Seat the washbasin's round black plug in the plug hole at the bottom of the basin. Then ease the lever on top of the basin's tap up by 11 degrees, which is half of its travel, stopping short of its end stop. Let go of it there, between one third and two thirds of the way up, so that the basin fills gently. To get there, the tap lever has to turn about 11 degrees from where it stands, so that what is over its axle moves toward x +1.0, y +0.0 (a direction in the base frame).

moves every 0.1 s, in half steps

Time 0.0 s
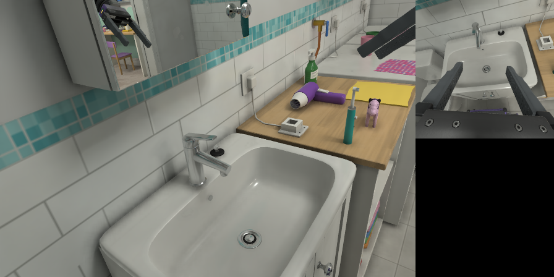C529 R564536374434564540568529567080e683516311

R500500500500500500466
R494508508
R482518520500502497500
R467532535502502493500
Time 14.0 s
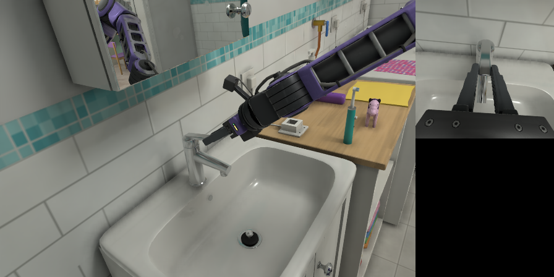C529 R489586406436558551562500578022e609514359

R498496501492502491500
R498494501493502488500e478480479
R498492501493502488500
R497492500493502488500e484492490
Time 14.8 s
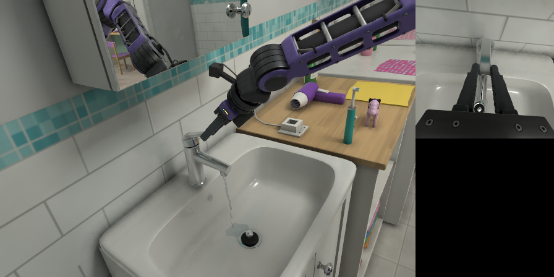C529 R488583407445571543562500578022e604511356

Re497502503
hold
hold
R500500500
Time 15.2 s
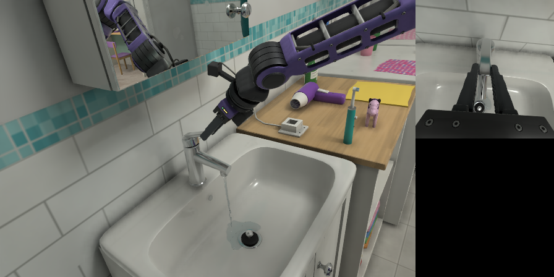C529 R488583407446572543562500578022e604511356

hold
hold
hold
hold
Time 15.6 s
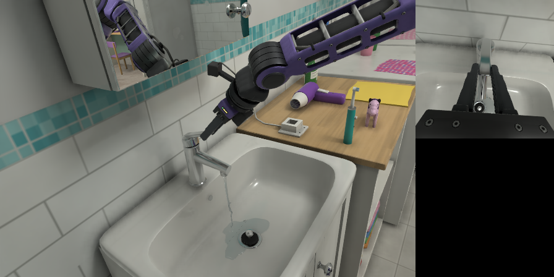C529 R488583407446572543562500578022e604511357

R500500500500500500518
hold
hold
hold
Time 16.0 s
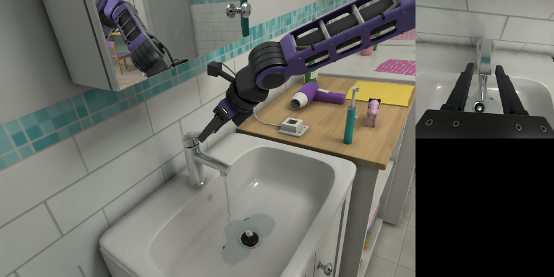C529 R488583406446572543562500578040e604511357

R508498494500500500540
R519492482
R534484469
R551480458
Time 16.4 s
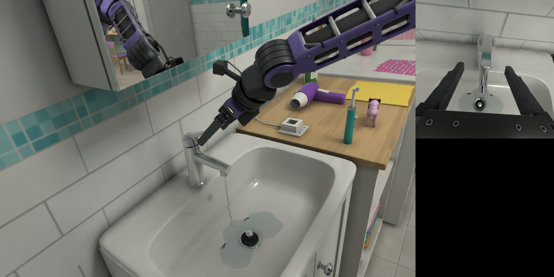C529 R492582403446572543562500578080e608508353

R561478451
R562478450
R551482458e536458445
R536488471e522470457
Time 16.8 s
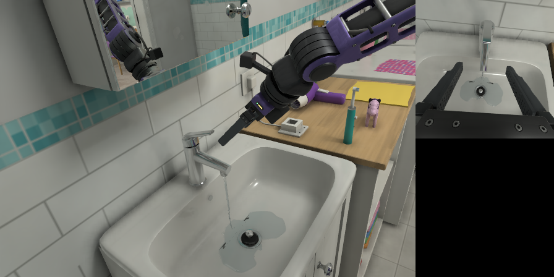C529 R505577393446572543562500578080e618497342

R519494482500500497500e512486477
Re506498495
R502500499500500500500
hold
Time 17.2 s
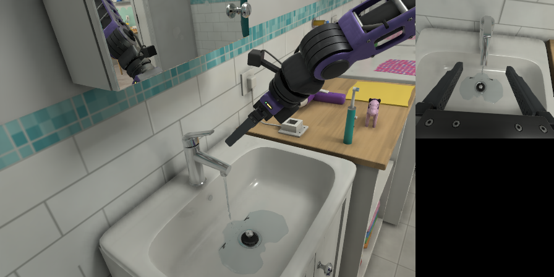C529 R508576391446572543562500578080e619496339

hold
hold
hold
hold
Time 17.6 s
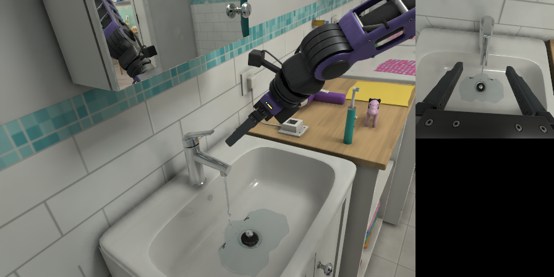C529 R508576391446572543562500578080e619496339

hold
hold
hold
hold
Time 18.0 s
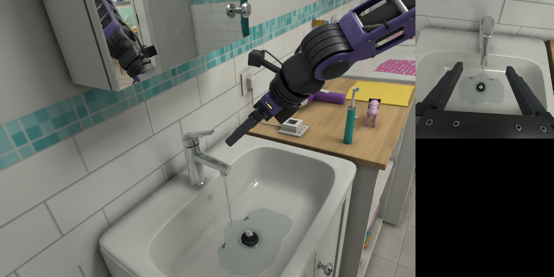C529 R508576391446572543562500578080e619496339

hold
hold
hold
hold
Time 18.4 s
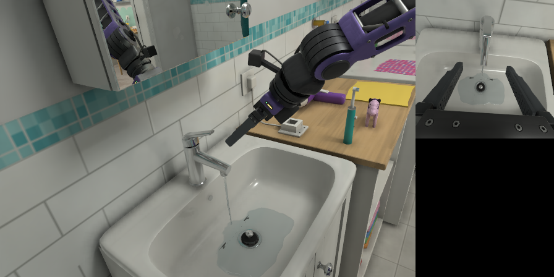C529 R508576391446572543562500578080e619496339

hold
hold
hold
hold
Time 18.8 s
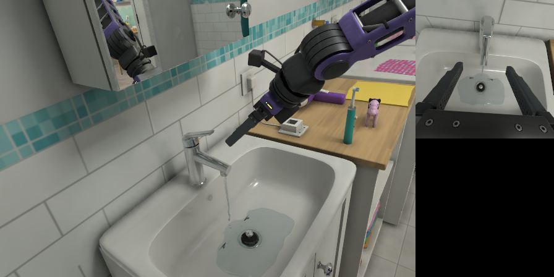C529 R508576391446572543562500578080e619496339

done
